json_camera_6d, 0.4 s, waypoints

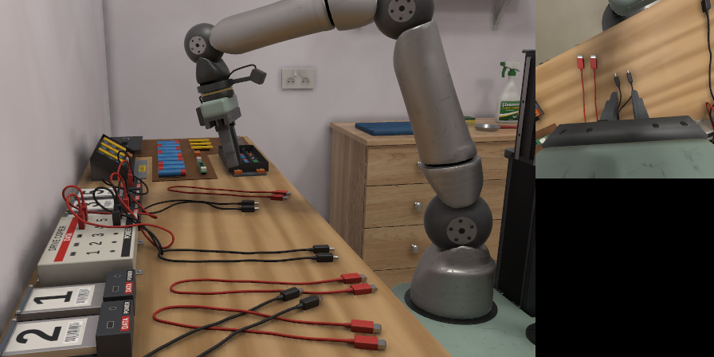R -66 -38 1079, 23 95 20, -15 24 -96, 24. Camera 335, 0 -97 -25
{"arm": {"position": [-0.066, -0.038, 1.079], "rotation": [0.961, -0.191, -0.199, -0.150, 0.241, -0.959], "gripper": 0.024}}

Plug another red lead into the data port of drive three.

{"arm": {"position": [-0.006, -0.015, 1.199], "rotation": [0.728, -0.572, -0.377, -0.294, 0.236, -0.926], "gripper": 0.024}}
